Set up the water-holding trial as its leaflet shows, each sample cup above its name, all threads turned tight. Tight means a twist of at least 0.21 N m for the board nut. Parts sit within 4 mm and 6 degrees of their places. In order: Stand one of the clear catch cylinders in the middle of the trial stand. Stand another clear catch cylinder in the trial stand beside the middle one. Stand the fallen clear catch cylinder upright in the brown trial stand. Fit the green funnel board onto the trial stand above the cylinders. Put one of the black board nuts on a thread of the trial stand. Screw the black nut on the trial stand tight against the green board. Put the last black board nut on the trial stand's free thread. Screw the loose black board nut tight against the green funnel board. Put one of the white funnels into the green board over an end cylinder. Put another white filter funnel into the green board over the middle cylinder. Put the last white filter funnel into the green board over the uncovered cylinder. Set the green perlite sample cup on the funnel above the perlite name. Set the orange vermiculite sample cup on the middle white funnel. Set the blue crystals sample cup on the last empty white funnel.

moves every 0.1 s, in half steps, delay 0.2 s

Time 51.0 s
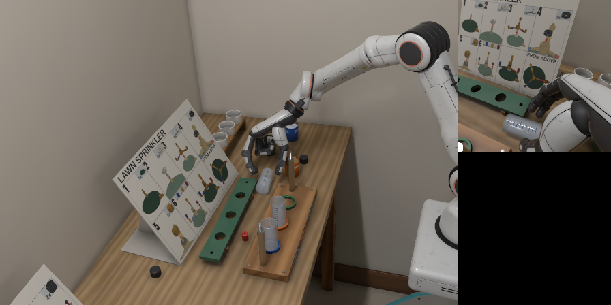C534 R502753584492587451403505525054t521529677i534604678m509604678r486557594l470555585e600643549

hold
R503498500
hold
hold
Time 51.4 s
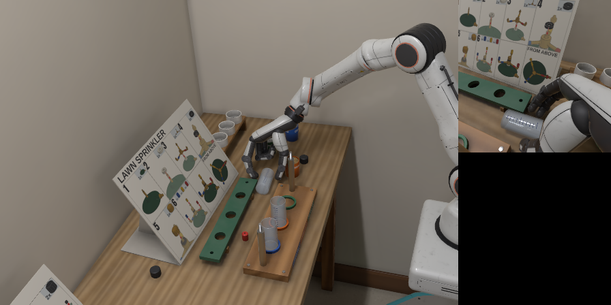C534 R502757584492586450403505525054t521529677i534604678m509604678r486557594l470555585e599644550

hold
Rt500506500i500495500m500494500
hold
Rt500506500i500495500m500494500
Rt500505500i500495500m500494500
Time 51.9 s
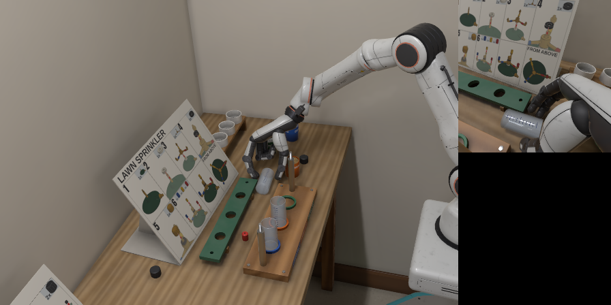C534 R502757584492587451403505525045t521533677i534600678m509599678r486557594l470555585e599644550

Rt500505500i500495500m500494500
Rt500500499i500495500m500499500
R501498499i500495500m500500499
Rt500506499i500499500m500496499
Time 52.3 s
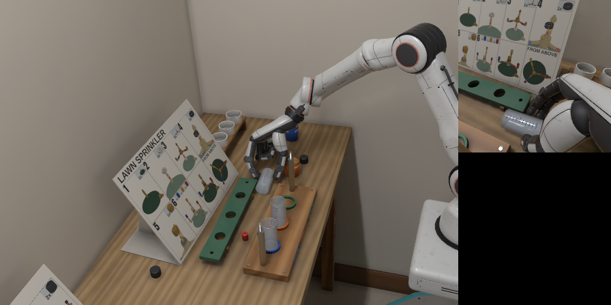C534 R502757584492587451403505525038t521536677i534595678m509595679r486557594l470555585e599644550

Rt501513498i499498499m500493498r500500497l500501497
Rt502518496i499495498m500492497r500500496l501500496
R501488499t501517496i499493498m500491497r500500496l501501496
R501470499r500500496l501501496
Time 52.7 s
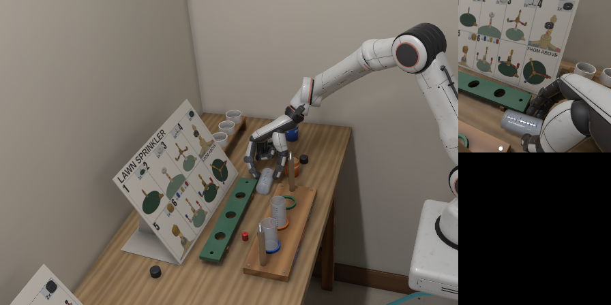C534 R502757584492587451403505525036t522537677i534594678m509595679r486557592l470556583e599644550

R501450499m499490497r500500496l501501496
R500438497503500500500r500501496l500501497
R497428489509498497500r500501496l500501497
R495420474520498495500
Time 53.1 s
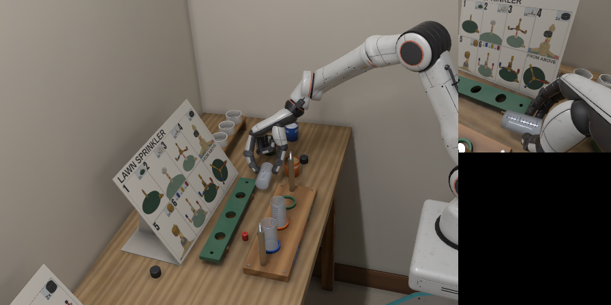C534 R502750584491587451403505525034t522538676i534593678m509595678r486557586l470557578e601642548

R492430463530498494500r499501496l500501497
R491452456534498492500
R488472456536498491500
R488484456536496491500t500515497r500502498l500501498
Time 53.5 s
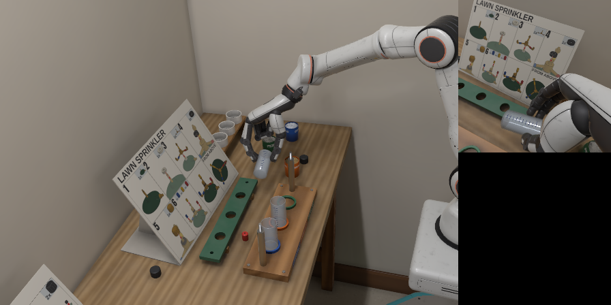C534 R501735578495595469403504525034t522538676i534593678m508595679r486559581l469559574e610634533

R490490455536496491500
R494496456537496492500
R497496456535496494500
R499498459533498494500
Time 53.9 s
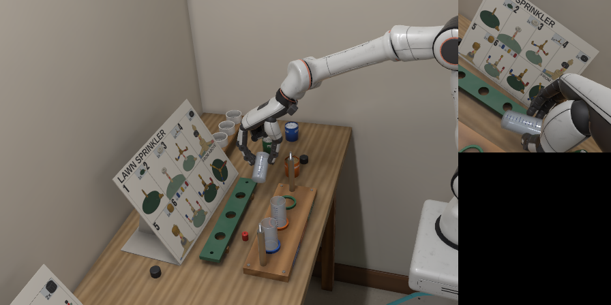C534 R499733571501600492403503525034t522538677i534593678m508595679r486560580l469560572e614631525

R501498463531498492500
R502500465531496492500
R505500468530496494500
R511502468530498494500
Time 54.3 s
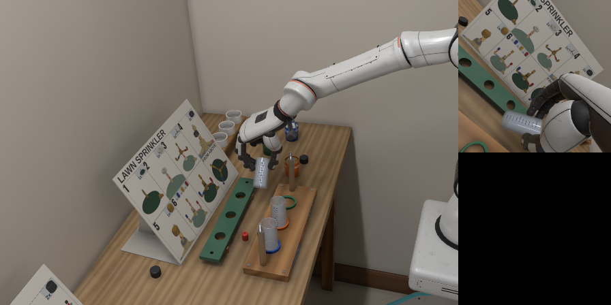C534 R499733564506598518403501523034t522538677i534593678m508595679r486560579l469560572e618629518

R513502468531498492500
R516502468533498491500
R520504469536498491500
R523504469536498491500
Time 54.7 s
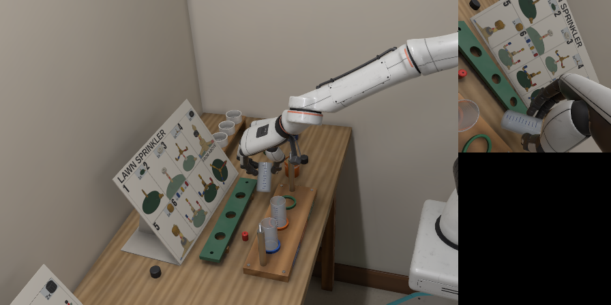C534 R501733558509591540402500522034t522538677i534593678m508595679r486560579l469560572e621629515

R525504471536498491500
R529506472537498489500
R530508474537498489500t499515496m500490496r499501500
R530512474536498491500
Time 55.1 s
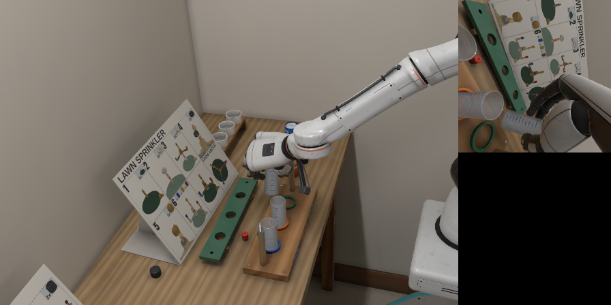C534 R506733553513577563402499521034t522538677i534593678m508595679r486560579l469560572e621629512

R529514475534498489500
R527520479530500491500
R520524486523500492500
R514520495513500493500
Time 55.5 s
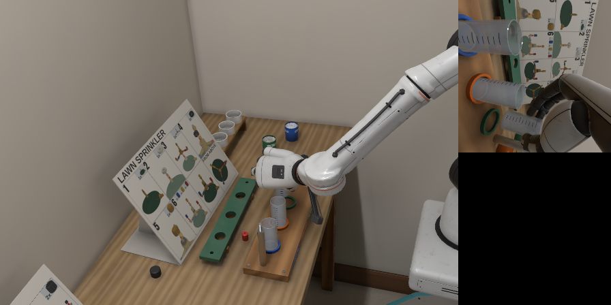C534 R513735548515555582402499518034t521538677i534593678m509594678r485561580l469560572e615630508

hold
R504500501501502499500
hold
hold
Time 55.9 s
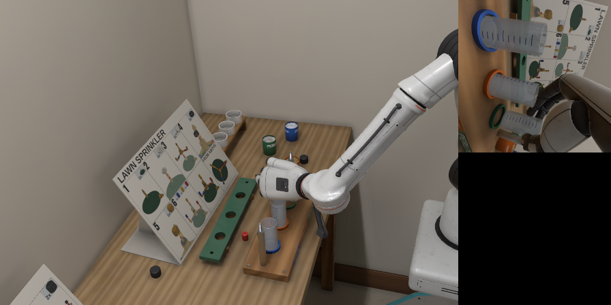C534 R515737547516550585402500518034t521538677i534593678m509594678r485561580l469560572e611631507

hold
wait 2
R503500503
R503500506
hold
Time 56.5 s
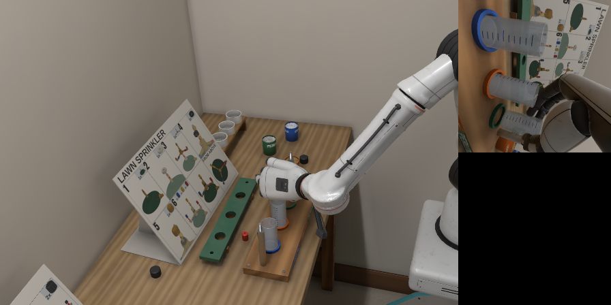C534 R515737547516549585402500519034t521538677i534593678m509594678r485561580l469560572e611631507

R501498501
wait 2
R503500500499500501500
R503500497
R503500497496500501500
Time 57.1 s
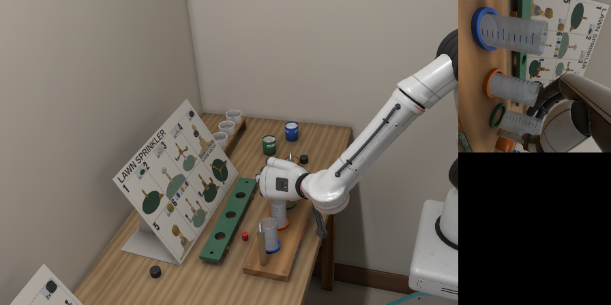C534 R515738547516550585402500519034t521538677i534593678m509594678r485561580l469560572e611631507

R503502497496500501500
R501500499496500501500
R503502497
R503502497496500501500
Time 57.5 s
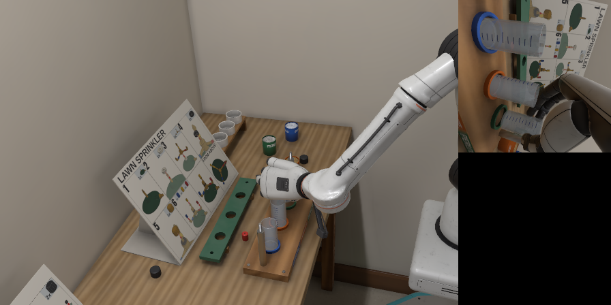C534 R515738546516552584402500519034t521538677i534593678m509594678r485561580l469560572e612631507

R503504497
R503506500
R503510500499500501500
R501510501
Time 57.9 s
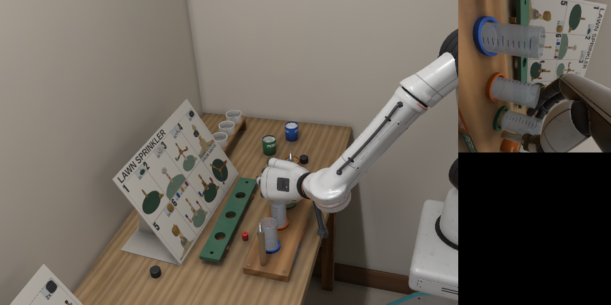C534 R515739546515554583402499519034t521538677i534593678m509594678r485561580l469560572e613631507

R501508501
R501508501
R501508501
hold
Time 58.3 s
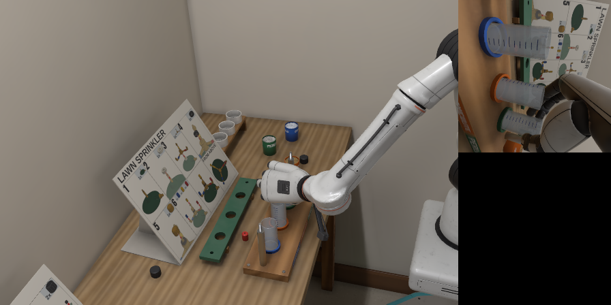C534 R515741546515554583402499519034t521538677i534593678m509594678r485561580l469560572e611631507

hold
Rt499514497i499495499
Rt499507498i500498499m500495498
Rt500499500i500501500m500501500
hold
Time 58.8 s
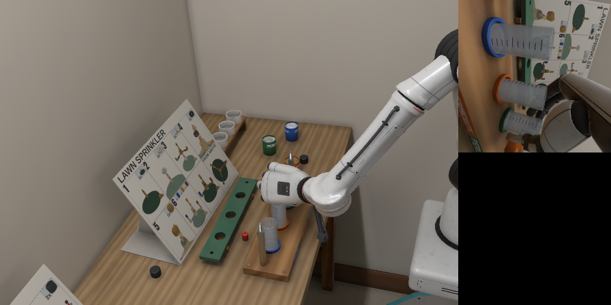C534 R515742546515554583402499519034t521538677i534593678m509594678r485561580l469560572e610631507

Rt500499500i500502500m500501500
Rt500498500i500502500m500502500
Rt500497500i500503500m500503500
R503496500t500492500i500509500m500509500r500500504l500499502
R503490500t500488500i500514500m500513499r500499506l501497508
